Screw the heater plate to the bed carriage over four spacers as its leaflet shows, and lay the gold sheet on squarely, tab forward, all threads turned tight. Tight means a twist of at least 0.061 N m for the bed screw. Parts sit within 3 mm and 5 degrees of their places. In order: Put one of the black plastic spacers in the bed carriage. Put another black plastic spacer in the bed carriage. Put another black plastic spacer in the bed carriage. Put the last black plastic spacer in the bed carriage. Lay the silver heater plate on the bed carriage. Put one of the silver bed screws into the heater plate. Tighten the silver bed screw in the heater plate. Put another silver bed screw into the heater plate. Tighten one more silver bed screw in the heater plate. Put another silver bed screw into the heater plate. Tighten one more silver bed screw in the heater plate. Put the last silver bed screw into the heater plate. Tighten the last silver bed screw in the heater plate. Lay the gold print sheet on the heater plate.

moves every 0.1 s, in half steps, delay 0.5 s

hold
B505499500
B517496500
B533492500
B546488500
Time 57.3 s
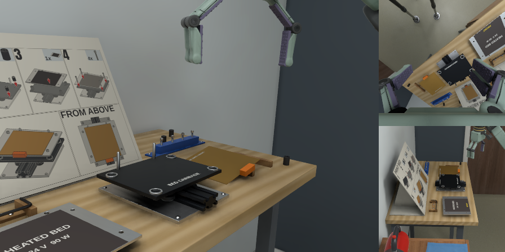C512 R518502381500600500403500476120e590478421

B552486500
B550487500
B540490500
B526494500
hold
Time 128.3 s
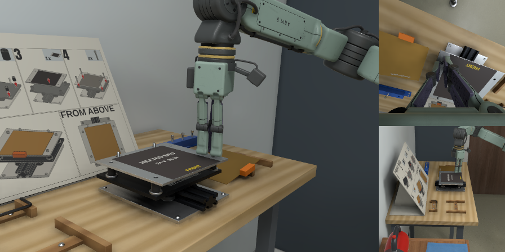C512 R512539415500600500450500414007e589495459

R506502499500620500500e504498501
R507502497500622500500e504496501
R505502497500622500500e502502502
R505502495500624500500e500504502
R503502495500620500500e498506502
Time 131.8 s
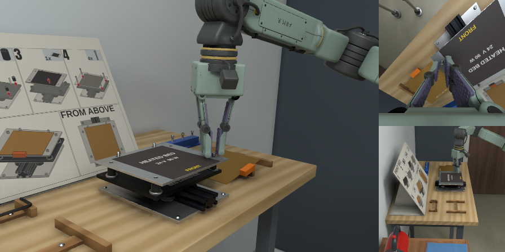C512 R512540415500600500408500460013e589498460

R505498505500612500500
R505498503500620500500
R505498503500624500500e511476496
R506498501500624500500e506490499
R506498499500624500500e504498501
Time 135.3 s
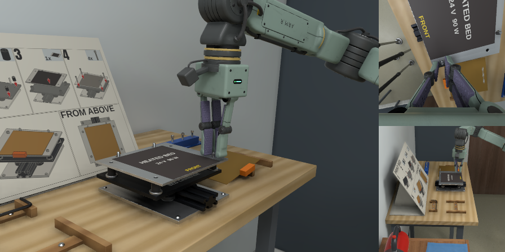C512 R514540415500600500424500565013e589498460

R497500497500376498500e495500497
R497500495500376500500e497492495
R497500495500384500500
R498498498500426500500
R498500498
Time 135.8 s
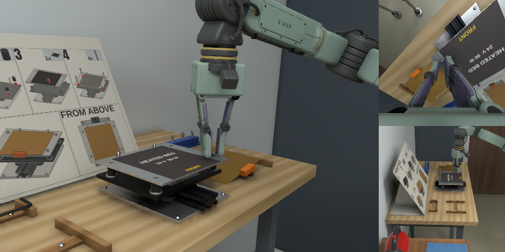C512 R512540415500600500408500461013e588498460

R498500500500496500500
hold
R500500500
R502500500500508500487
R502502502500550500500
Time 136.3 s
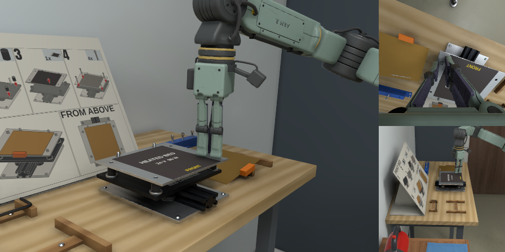C512 R512540415500600500472500404013e587499459

R503502505500596500500
R503502505500618500500
R505502505500622500500
R505502503500622500500
R506502501500622500500
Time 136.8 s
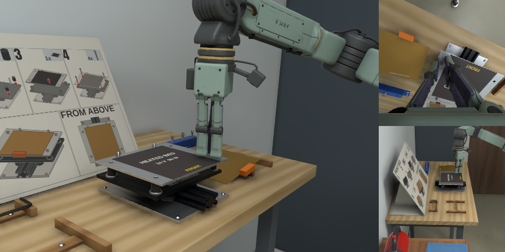C512 R512540415500600500467500406009e588498459

R506502501502624500500e511484498
R506502499502624500500e508490500
R507502497500622500500e503506505
R505502497500622500500
R505502495500622500500e500502500
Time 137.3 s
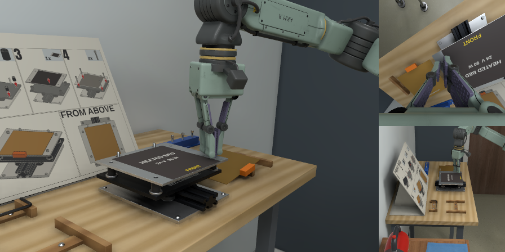C512 R513540415500600500401500483007e592490458

R503502495500624500500e500500500
R501502494500622500500e496506501
R501502494500622500500e496500499
R499502494500622500500e494506499
R499502494500624500500e497500497
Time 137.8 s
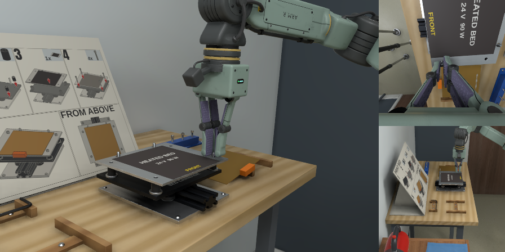C512 R514540415500600500443500582007e593488458

R497502495500620500500e494506499
R497502497500622500500e494502499
R495502497500622500500e495498497
R496502499500606500510e494504499
R500502500500522500506
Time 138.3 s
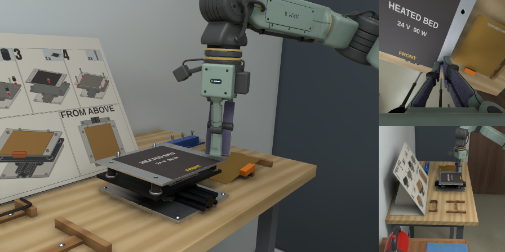C512 R514540413500600500549500587007e592489458

R504502501500434500500
R504502501500386500500
R503502503500378500500e491542512
R503500503500374500500
R503500505500378498500e501510504
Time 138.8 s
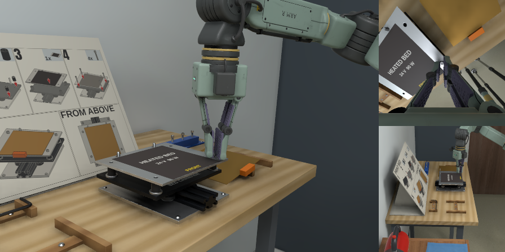C512 R513540413500600500600500506009e591490458

R503500507500378498500
R501498506500380500500e502506502
R499500506500380500500e502492498
R499500506500380500500
R497500505500378498500e500494498
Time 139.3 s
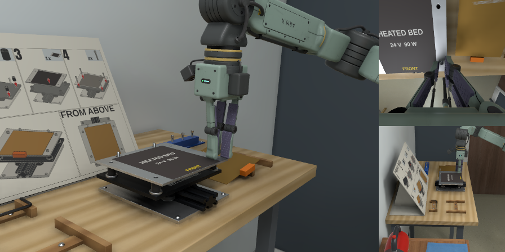C512 R514540413500600500546500589013e589498460

R495500505500376498500
R495500503500378500500e496504499
R496500501498378500500e500494498
R494500501500380500500
R494500501500376500500e492506498
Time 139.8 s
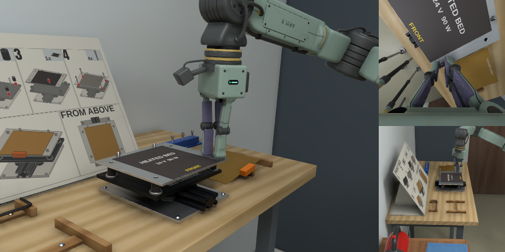C512 R514540415500600500441500581013e590498461

R494500499500378500500e497496497
R495500497500380500500
R495500495500378500500e495494495
R497500495500394500487e499490496
R500500500500476500500
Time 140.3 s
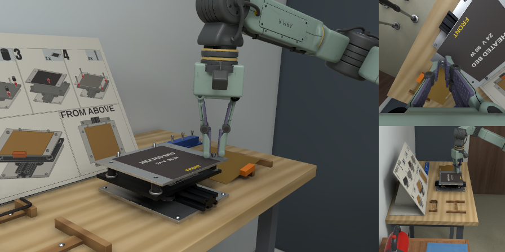C512 R513540415500600500402500482013e589499460

R502500502500566500500
R503500505500612500500
R505500505500622500500
R505500503500622500500
R506500501502622500500e511476496
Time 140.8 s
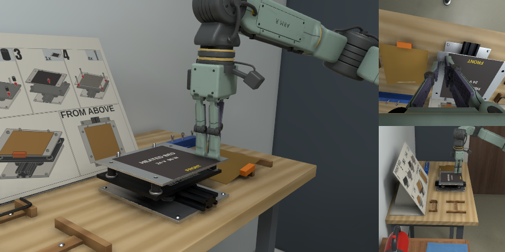C512 R512540415500600500462500408009e588497459

R506500499502620500500e507486497
R506500499500622500500e503502503
R507500497500624500500e503502503
R505500497500622500500e502504502
R505500495500622500500e502500500
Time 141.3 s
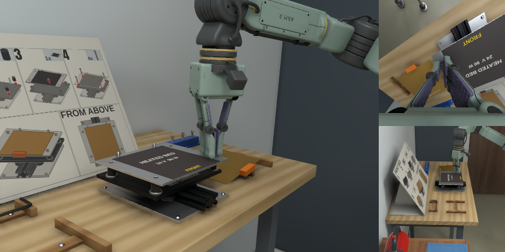C512 R513540415500600500401500485007e592489458

R503500495500622500500e502494498
R501500494500622500500e498496498
R501500494500620500500e498500500
R499500494500622500500e494504499
R499500494500622500500e498502500
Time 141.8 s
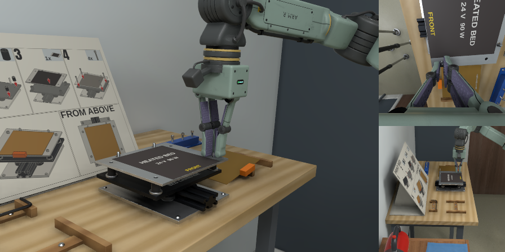C512 R514540415500600500443500582007e593489459

R497500495500624500500e494504499
R497500497500622500500e497494495
R495500497500622500500e494504499
R496500499500606500510
R500500500500522500506
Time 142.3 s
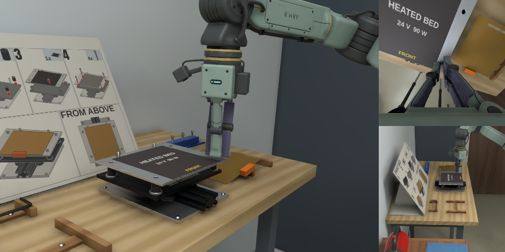C512 R514540413500600500549500587007e592489458

R504500501500434500500e496526509
R504502501500386500500
R503502503500380500500
R505500503500380500500
R503500505500378500500
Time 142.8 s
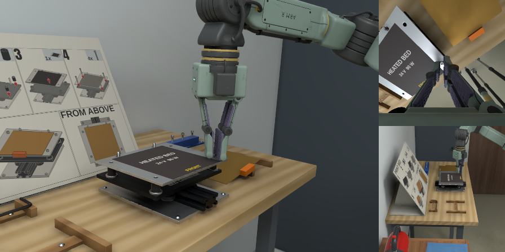C512 R513540413500600500600500506009e591488457

R501500506500380498500e500508502
R501500506500380498500
R501500506500378500500e504494501
R499500506500378500500e504494501
R497500505500378500500
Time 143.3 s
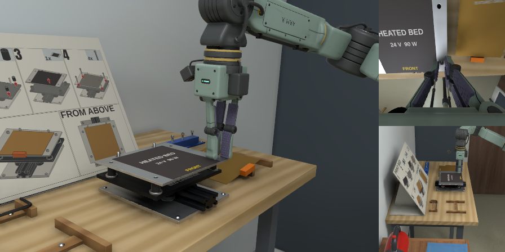C512 R514540413500600500546500589013e590498460

R495500503500378500500e498498498
R495500503500380500500
R495498503500380500500e494504499
R494500501500380498500e497496497
R492502498500376498500
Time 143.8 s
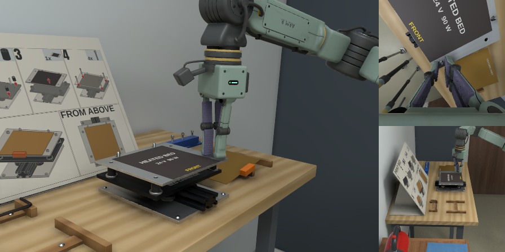C512 R514540415500600500440500580013e590499461

R495500497500376500500e497494495
R495500497500378500500e500494498
R497500497500380500500
R497500495500384500500e497496497
R497502497500428500500e503484497
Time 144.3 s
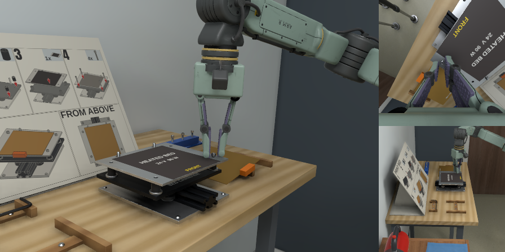C512 R513540415500600500402500482013e588499460

R500498498500472500500
hold
hold
R502500502500552500487
R503500505500600500500
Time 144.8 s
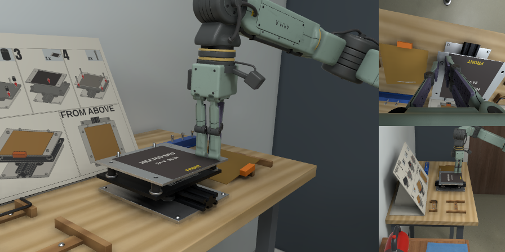C512 R511540415500600500468500405013e588497459

R503500505500618500500
R505500505500620500500
R505500503500622500500
R505500503500622500500e509486498
R506500501502624500500e506492499
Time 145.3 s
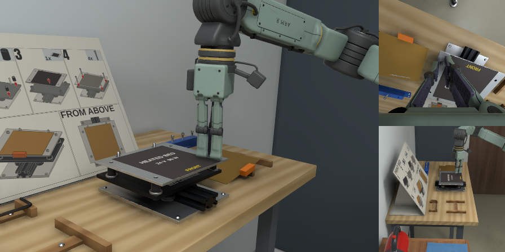C512 R512540415500600500450500414011e589494459

R506500501502622500500e503504503
R506500499500624500500e504498501
R507500497500624500500e501508504
R505500497500622500500
R505500495500622500500e498504502
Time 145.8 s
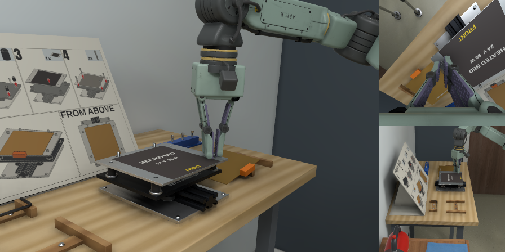C512 R513540415500600500400500506007e592489458

R503500495500622500500e498502500
R501500494500622500500e494508501
R501500494500622500500
R499500494500622500500e494504499
R499500496500624500500
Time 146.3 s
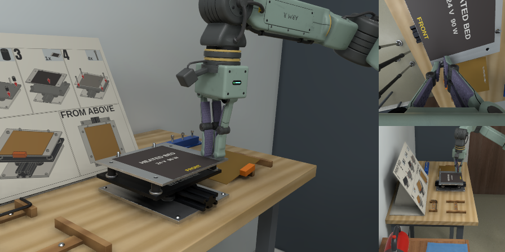C512 R514540414500600500462500593007e593489459

R497500495498622500500e492508498
R497500497498624500500e494504499
R497500497500604500510e496502499
R500500498500522500506
R504500499500432500500
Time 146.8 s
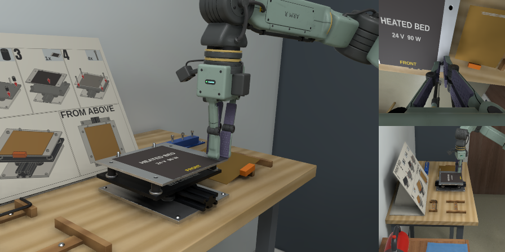C512 R514540413499600501567500574007e592488458

R503500503500386498500e491540512
R503500503500378498500
R503500503500378500500
R505500505500380500500e501514504
R503500507500378498500e503504503
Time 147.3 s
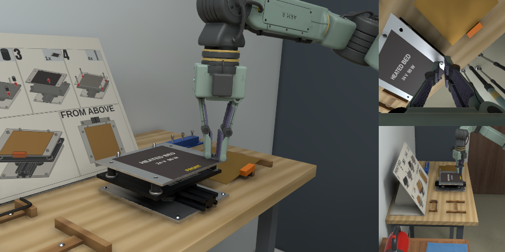C512 R513540413500600500598500519014e591491458

R501500506500376498500
R499500506500378500500e504496501
R497502505500376500500
R497500505500378500500e500498500
R495500503500378498500e500494498
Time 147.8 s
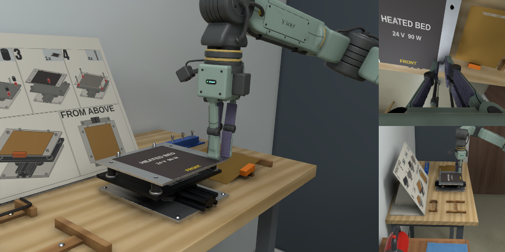C512 R514540414500600500526500597013e590498460

R495500503500378498500
R496500501500378500500e498498498
R494500501498378500500e498496498
R494500501500376500500
R494500499500376500500e495498497
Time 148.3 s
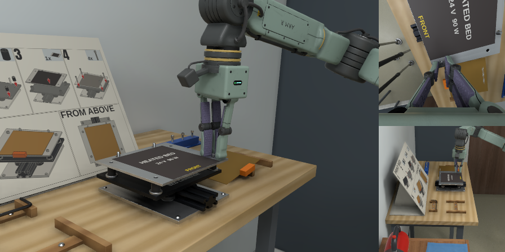C512 R514540415500600500424500566014e590498460

R495502497500378500500
R497500495500380500500e492506498
R497500495500392500487e499490496
R500500500500476500500
R503500505500566500500
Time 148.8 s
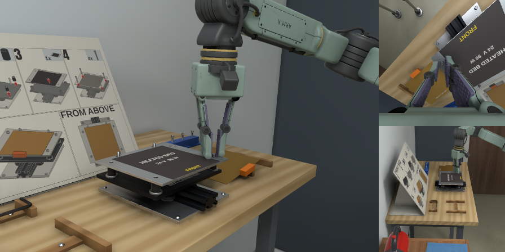C512 R512540415500600500413500450013e589498460

R503500505500614500500
R505500505500622500500
R505500503502624500500
R506500501502622500500e509484498
R506500501500622500500
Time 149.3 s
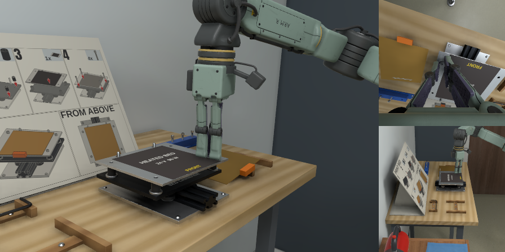C512 R512540415500600500450500413008e589495459

R506500499500622500500e503500503
R506500499500622500500e504498501
R505500497500622500500e498506502
R505500497500622500500e500500500
R503500495500624500500e498506502
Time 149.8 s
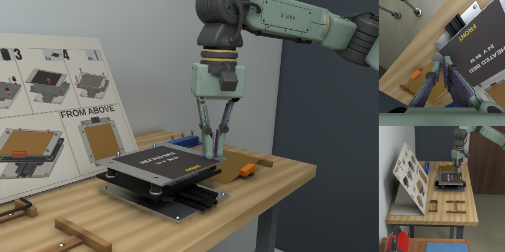C512 R513540415500600500400500507007e592489458

R503500495500624500500e498498498
R501500494500622500500e496500499
R499500494500622500500e497496497
R499500494500620500500e494502499
R497500495500622500500e495500497
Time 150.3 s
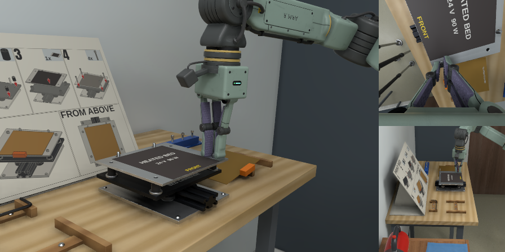C512 R514540414500600500473500596007e593489459

R497500495500618500500e495502497
R497500497500590500500e492510500
R498500498500558500500
R498500500500544500500
R498500500500540500500
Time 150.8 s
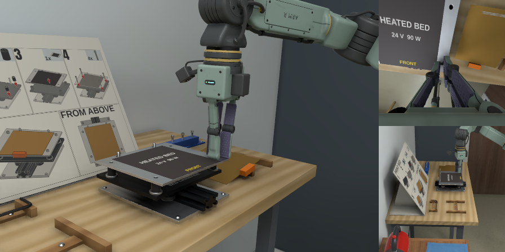C512 R514541413500600500567500574007e592489458

R500500500500494500500
hold
hold
hold
hold
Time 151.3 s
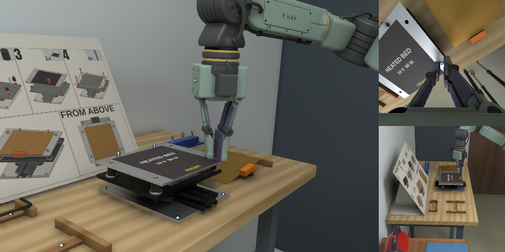C512 R513541413500600500599500517007e591489458

R500500500500510500500
R498500500500522500500
R498500500500526500500
R498500500500526500500
R498500500500528500500
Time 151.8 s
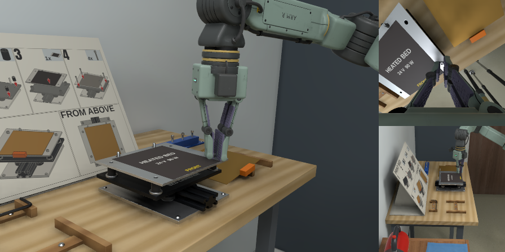C512 R513541413500600500597500522007e591489458

R498500500500528500500e495510503
R498500500500528500500e490524506
R498500500500526500500
R498500500500518500500
R498500500500512500500
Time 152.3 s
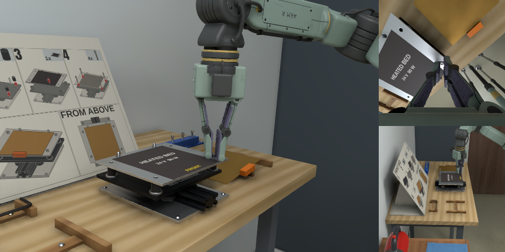C512 R513541413500600500600500498007e591487457

R498500500500510500500
R498500500500510500500
R498500500500508500500
R498500500500510500500
R498500500500514500500
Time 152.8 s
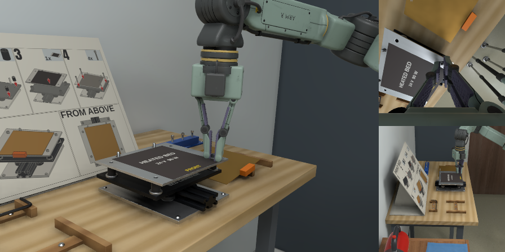C512 R513541413500600500598500481007e590489458

R498500500500518500500e500500500
R498500500500514500500
hold
hold
R502500502500456500510
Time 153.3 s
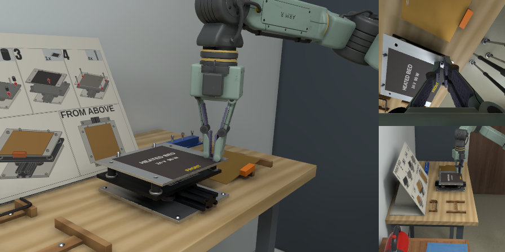C512 R512541413500600500596500472007e591488457

R503500503500414500506
R503500507500396500500
R502502509500394500500
R499502506502396500500e490536508
R497502503502396500500
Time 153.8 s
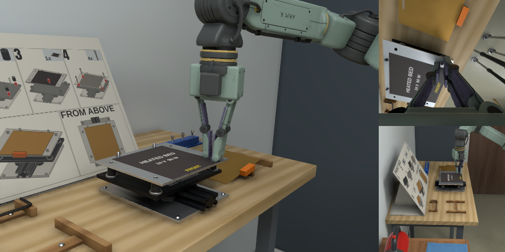C512 R513541413500600500597500477007e590489458

R495502503500394500500
R493502503500394500500e497498497
R494502501500394500500
R495502497502394500500
R497502495500396500500e497492495
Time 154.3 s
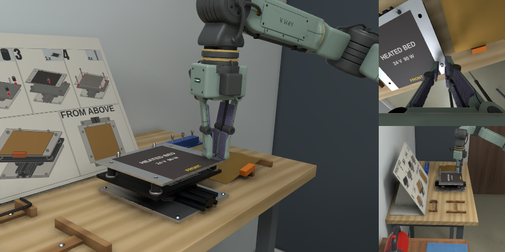C512 R513540414500600500575500566013e589498460

R499502494500396500500
R503502497500396500500
R503502497500402500500e500506502
R503502497500438500500
R500502498
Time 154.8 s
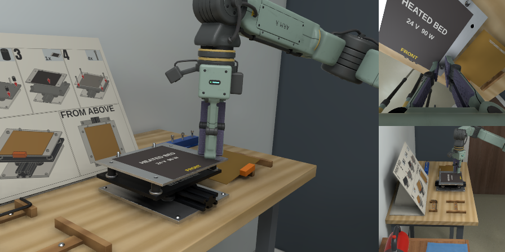C512 R511540414500600500488500599013e587498459

hold
R500502500500500500500
hold
R500502500500506500493
R500502502500526500487
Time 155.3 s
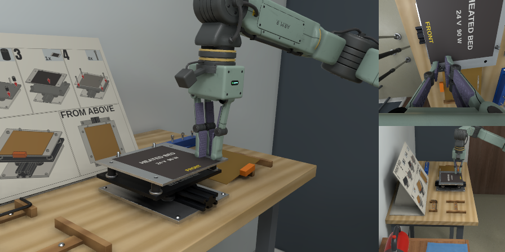C512 R512540413500600500429500571014e587499459

R497502503500548500500
R497500503500560500500
R497500503500564500500
R499500504500562500500
R499500504502560500500
R499500504502562500500
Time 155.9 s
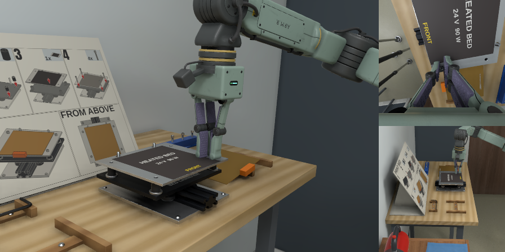C512 R512540413500600500442500582008e587498459

R499500504500562500500
R499500504500560500500
R501500504500562500500
R501500504500560500500
R501500504500560500500
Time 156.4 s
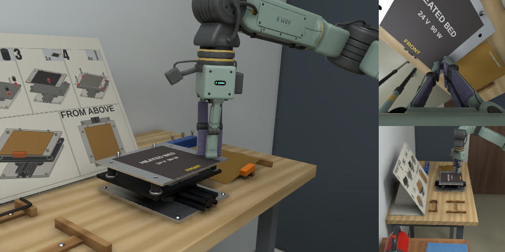C512 R511540414500600500496500600007e589493458

R502500502502560500500e499508504
R502500502502562500500
R502500502500560500500
R502502502500560500500
R502502502500560500500e502506502
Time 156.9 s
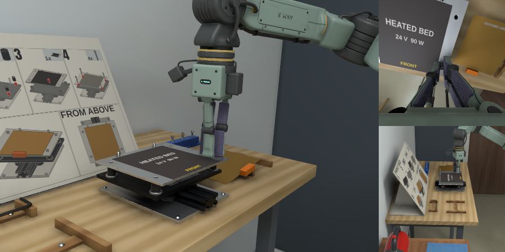C512 R511540415500600499549501587007e591488457

R503500503500562500500e498520508
R503500503500560500500
R504500501500560500500
R502500500500560500500e507488497
R502500500500562500500e499510504
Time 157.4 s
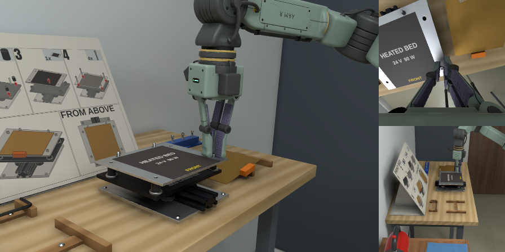C512 R512540415500600500588500547007e591489458

R502500500500562500500
R502500500500558500500e502498500
R502500500500536500500
hold
hold
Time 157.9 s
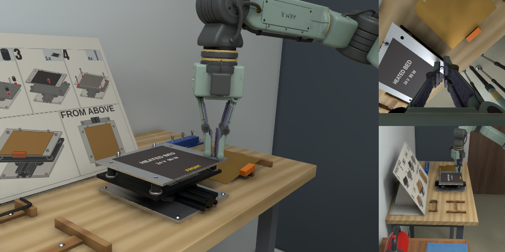C512 R513540416500600500600500493007e592489458

hold
R496502501500456500510
R494502501500414500506
R494502501500396500500
R496502499500394500500
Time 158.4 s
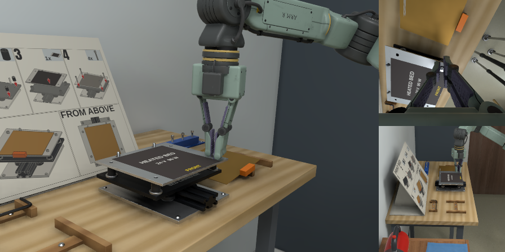C512 R513540416500600500594500466007e593489459

R495502495500394500500
R495502495500394500500e483532503
R495502495502396500500
R497502497500396500500e496504499
R497502495500394500500
